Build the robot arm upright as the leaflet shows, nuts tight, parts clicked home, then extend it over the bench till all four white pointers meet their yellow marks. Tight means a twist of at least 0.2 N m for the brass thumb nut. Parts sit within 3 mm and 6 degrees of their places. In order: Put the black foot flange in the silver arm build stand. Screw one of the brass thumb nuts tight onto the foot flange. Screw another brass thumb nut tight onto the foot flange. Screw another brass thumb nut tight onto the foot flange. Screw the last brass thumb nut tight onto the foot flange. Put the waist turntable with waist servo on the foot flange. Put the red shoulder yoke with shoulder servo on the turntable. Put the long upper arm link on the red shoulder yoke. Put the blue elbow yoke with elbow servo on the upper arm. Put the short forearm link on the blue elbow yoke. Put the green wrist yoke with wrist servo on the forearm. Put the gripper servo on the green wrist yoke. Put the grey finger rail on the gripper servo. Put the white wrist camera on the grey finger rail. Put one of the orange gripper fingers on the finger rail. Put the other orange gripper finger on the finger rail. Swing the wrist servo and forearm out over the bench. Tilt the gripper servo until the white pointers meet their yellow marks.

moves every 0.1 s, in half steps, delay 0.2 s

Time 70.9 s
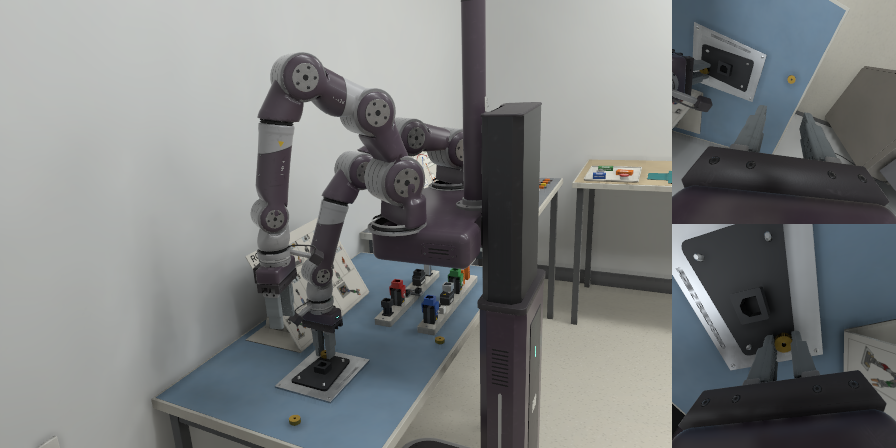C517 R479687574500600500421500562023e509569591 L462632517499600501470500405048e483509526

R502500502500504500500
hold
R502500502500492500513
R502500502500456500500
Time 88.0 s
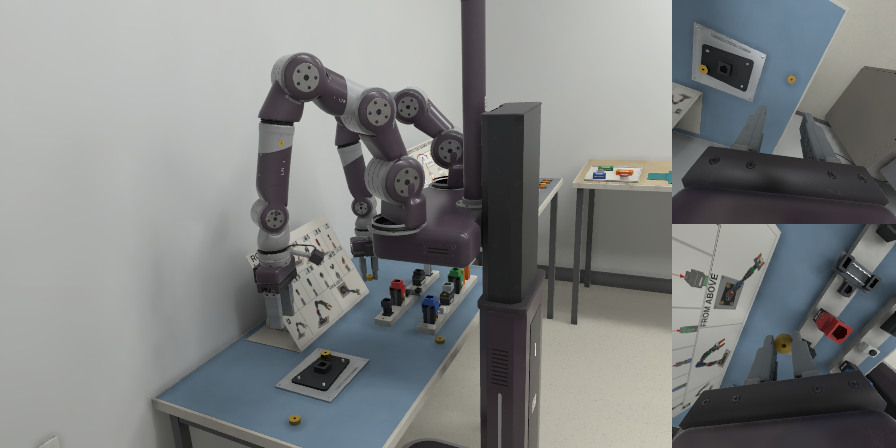C517 R512664640500600501597499523023e509537640 L462632517499600500470500405048e484509526

R466504397496432501500
R465506395498430500500
R465508395498432500500
R465510395498430500500
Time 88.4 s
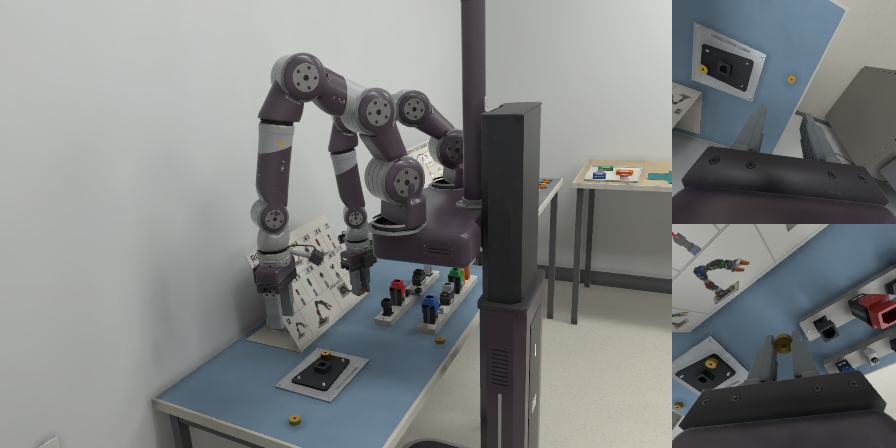C517 R505665617500600501574500567023e508538617 L462632517499600500470500405048e484509526

R465514395500430500500
R469518392498430500500
R471524392498430500500
R474532397498432500500
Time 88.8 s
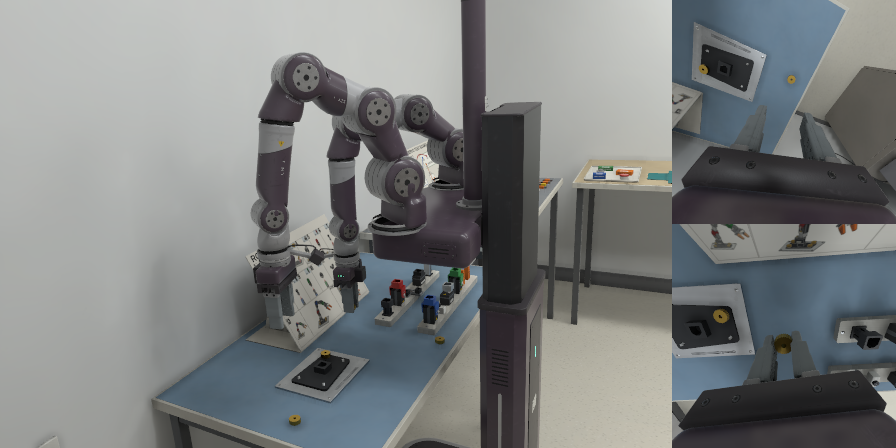C517 R497667595501600501532499595023e509542600 L462632517499600500470500405048e484509526

R481544410498436500500
R488554429496442501500
R494552458496460501500
R499540484498480500500
